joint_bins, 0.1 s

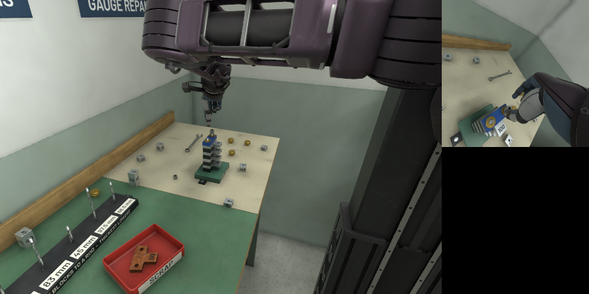R joints 88 91 114 91 -61 -38 -47, -286 -547 1041, 0 0 -100, -89 -45 0, 15, tips 12 20 105, 13 58 106, 6 36 62, -8 34 55, -18 33 50. Torso joints 818. Base. Camera 413 -270 1344, -84 -28 -47, -32 95 2

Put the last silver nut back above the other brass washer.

132 129 131 125 137 127 107 46 128 128 128 128 128 128 128 128 128 128 128 128 128 128 128 128 128 128 128
